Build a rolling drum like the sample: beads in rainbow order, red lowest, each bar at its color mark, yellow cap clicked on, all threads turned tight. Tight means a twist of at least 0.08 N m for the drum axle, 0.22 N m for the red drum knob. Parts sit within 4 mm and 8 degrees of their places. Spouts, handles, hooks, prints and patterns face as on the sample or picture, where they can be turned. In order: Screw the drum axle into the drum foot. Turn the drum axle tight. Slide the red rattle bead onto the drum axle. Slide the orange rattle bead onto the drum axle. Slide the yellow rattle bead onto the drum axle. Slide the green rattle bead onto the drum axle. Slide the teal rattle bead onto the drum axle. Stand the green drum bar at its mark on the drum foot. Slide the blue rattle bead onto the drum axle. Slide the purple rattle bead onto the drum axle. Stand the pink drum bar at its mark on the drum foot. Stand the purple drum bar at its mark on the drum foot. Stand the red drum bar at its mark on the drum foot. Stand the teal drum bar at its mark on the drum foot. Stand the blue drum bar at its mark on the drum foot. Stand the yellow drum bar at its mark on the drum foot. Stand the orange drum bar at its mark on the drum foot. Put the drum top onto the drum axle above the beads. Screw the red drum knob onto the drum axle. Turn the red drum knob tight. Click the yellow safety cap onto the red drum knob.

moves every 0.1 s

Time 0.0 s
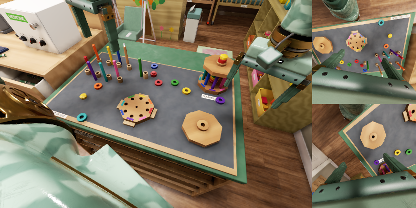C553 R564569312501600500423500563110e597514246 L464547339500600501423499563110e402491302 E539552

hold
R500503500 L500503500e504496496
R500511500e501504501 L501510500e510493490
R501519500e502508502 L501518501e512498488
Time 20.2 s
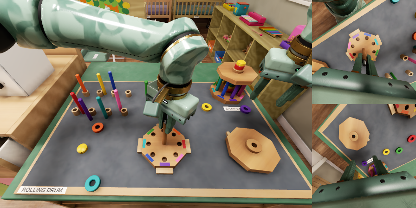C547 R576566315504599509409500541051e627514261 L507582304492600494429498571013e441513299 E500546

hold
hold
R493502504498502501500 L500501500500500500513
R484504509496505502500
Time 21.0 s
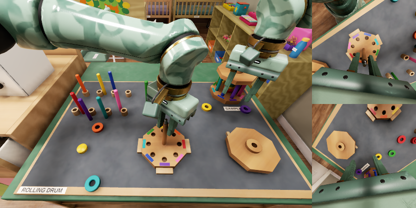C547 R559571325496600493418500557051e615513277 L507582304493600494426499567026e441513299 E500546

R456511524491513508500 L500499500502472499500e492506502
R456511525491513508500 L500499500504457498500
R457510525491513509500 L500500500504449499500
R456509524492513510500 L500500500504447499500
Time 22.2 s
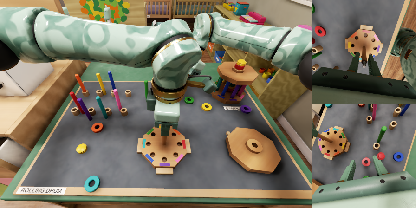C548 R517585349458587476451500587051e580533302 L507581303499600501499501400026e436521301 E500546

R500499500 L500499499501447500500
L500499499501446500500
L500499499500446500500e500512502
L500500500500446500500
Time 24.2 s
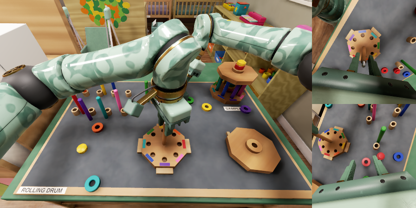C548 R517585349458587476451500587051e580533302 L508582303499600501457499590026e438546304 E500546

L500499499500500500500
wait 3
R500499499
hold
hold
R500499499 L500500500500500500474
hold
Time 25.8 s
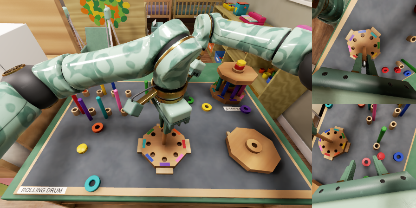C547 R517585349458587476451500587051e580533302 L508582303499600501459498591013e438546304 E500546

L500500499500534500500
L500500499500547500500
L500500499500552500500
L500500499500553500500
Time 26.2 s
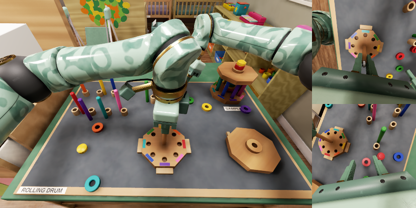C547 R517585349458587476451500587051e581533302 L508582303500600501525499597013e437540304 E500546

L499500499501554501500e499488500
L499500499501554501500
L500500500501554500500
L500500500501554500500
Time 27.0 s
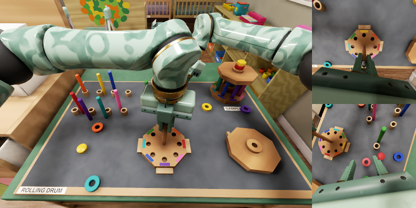C547 R517584349458587476451500587051e581533302 L508581303499600501595501468013e436528303 E500546

L500500500500554500500
L500500500500554500500
L500500499501554500500
L500500499500554500500
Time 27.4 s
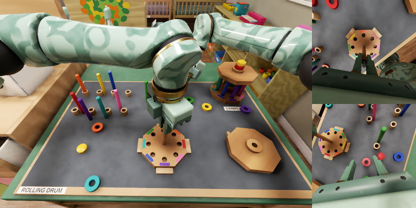C547 R517584349458587476451500587051e581533302 L507581303499600501541502409013e436523302 E500546

L500500500500554500500e500496499
L500500499500554500500
L500500499500553500500
L500500499500553500500
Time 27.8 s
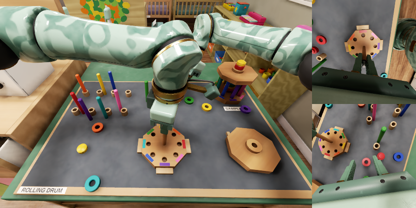C547 R517585349458587476451500587051e580533302 L507582303499600502461501408013e436520301 E500546

L500500499500554500500
L500500500500554500500
L500501499500554500500
L500501499500554500500
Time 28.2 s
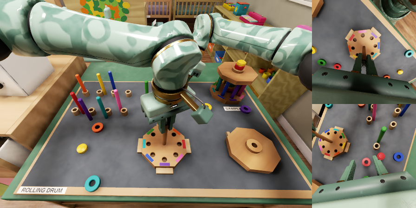C547 R517585349458587476451500587051e580533302 L507582304499600502406500466013e437516300 E500546

L500501499500554500500
L500501499500554500500
L500501499500554500500
L500501499500551500500
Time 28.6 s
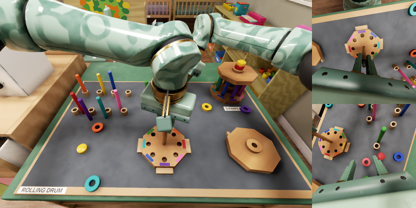C547 R517585349458587476451500587051e580533302 L507582304499600502411499546013e437514299 E500546

L500501499500539500500
L500501499500525500500
L500501499500512500500
hold
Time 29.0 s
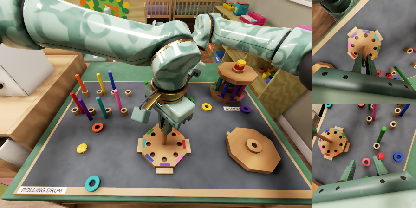C547 R517585349458587476451500587051e580533302 L507582304499600502438498579013e437512299 E500546

hold
L500501499500500500513
hold
hold
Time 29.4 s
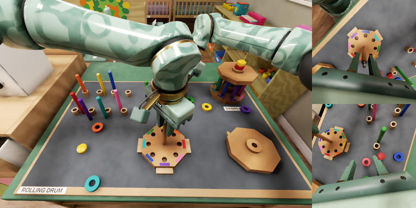C547 R517585349458587476451500587051e580533302 L507582303499600502439498579026e437513299 E500546

hold
hold
L500499500
L500499500500498500500
L500499500500492500500
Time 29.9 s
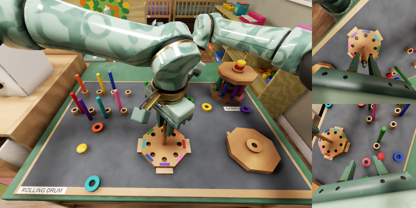C548 R517585349458587476451500587051e580533302 L507582304499600502436498577026e437513299 E500546

L500500499500482500500
L500500499500467500500
L499499500500453500500
L499499500500447500500
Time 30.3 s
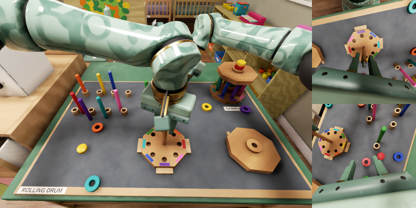C548 R517585349458587476451500587051e580533302 L507582304499600501405499531026e437514299 E500546

L500500499500446500500e499509503
L500500499500446500500
L500499500500447500500
L500499499500447500500
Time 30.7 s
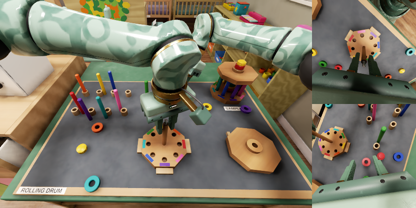C548 R517584349458587476451500587051e581533302 L507582303499600501412500452026e436516300 E500546

L500500499501446500500
L500500499500446500500
L500499500500446500500
L500499500500446500500e500512503
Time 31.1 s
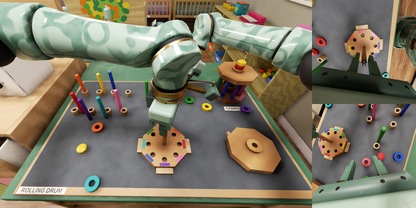C548 R517584349458587476451500587051e581533302 L507582303499600501476501403026e436519301 E500546

L500500499500446500500
L500500499500446500500
L500499499500447500500
L500499499500446500500
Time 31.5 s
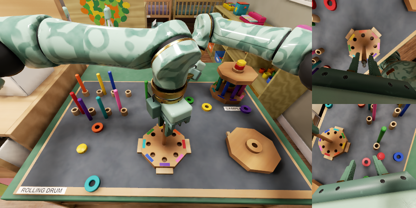C547 R517584349458587476451500587051e581533302 L507582303499600501555501416026e436524302 E500546

L500500499500446500500
L500500499500446500500
L500500500500446501500
L500499500500446501500
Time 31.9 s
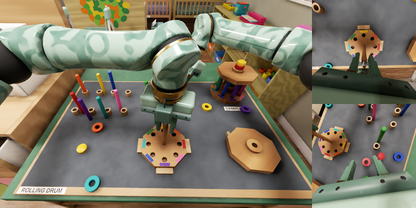C547 R517584349458587476451500587051e581533302 L507582303499600501599501484026e436528303 E500546

L500499499501447500500e501516502
L500500499501447500500
L500500499500446500500
L501499500500446500500
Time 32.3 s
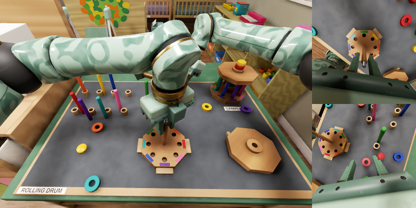C548 R517584349458587476451500587051e581533302 L508582303499600501585500553026e436535304 E500546

L500500499500446500500
L500500499500446500500
L500500500500447500500
L500499500500447500500
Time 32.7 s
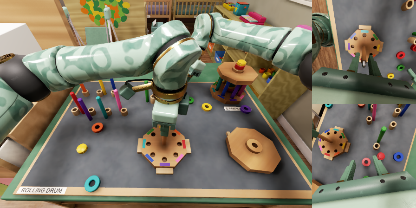C548 R517584349458587476451500587051e581533302 L508582303499600502519499598026e437541304 E500546

L500499499500449500500
L500500499500461500500
L500500499500475500500
L500500499500488500500
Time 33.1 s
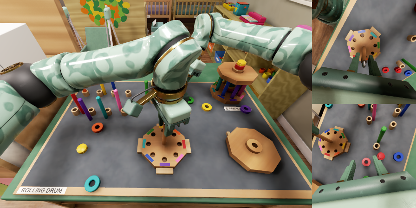C548 R517584349458587476451500587051e581533302 L508582303499600502460498592026e438545304 E500546

hold
hold
L500499499500500500474
hold
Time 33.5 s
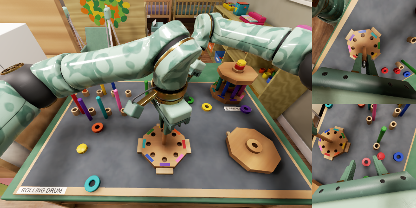C548 R517584349458587476451500587051e581533302 L508582303499600502457498590013e438545304 E500546

hold
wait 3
L500499500500502500500
L500499500500509500500
L500499499500518500500
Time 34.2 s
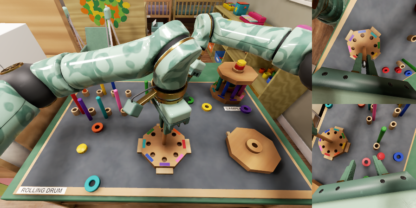C548 R517584349458587476451500587051e581533302 L508582303499600501463498593013e438545304 E500546

L500499499500533500500
L500499499500547500500e498489500
L500499499500552500500
L499499499500553500500
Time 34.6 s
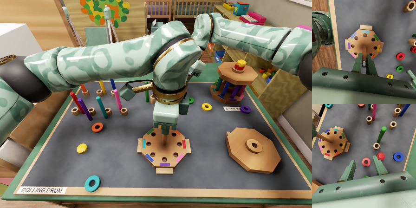C548 R517585349458587476451500587051e580533302 L508582303499600501525499597013e437540304 E500546

L499499499500554500500
L500499499501554500500
L500499499501554500500
L500499500501554500500
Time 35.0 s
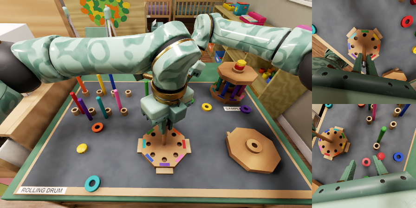C548 R517585349458587476451500587051e580533302 L508582303499600501588500547013e436534303 E500546

L500500500501553500500
L500499500501553500500e500490499
L500499500501554500500
L500499499501554500500
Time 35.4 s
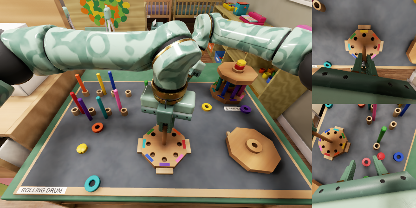C548 R517585349458587476451500587051e581533302 L508582303499600501595501467013e436528303 E500546

L500500499501554500500
L500500499500554500500
L500500500500554500500
L500500499500554499500
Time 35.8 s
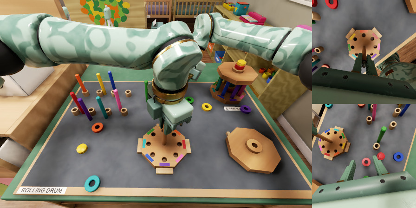C547 R517584349458587476451500587051e581533302 L508582303499600501540502408013e436523302 E500546

L500500499500554499500
L500500499500554500500
L500500499500553500500
L500500499500553500500
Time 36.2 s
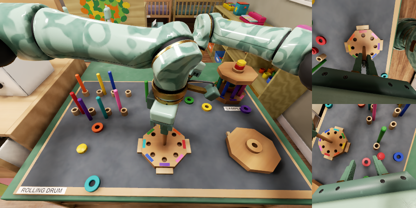C548 R517585349458587476451500587051e581533302 L508582303499600502460501408013e436519301 E500546

L500500499500554500500
L500500499500554500500
L500500499500554500500
L500500499500554500500
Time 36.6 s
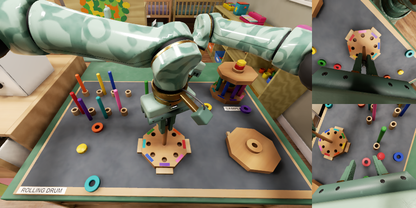C548 R517585349458587476451500587051e581533302 L508582303499600502406500467013e437515300 E500546

L500500499500554500500
L500500499500554500500
L500500499500553500500
L500500499500551500500
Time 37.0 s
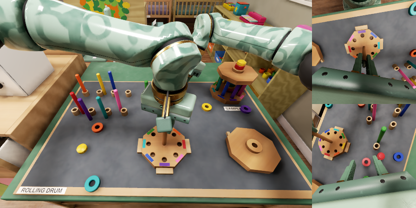C548 R517585349458587476451500587051e581533302 L507582303499600502407499537013e437513299 E500546

L500500499500539500500
L500500499500525500500
L500500499500513500500
hold
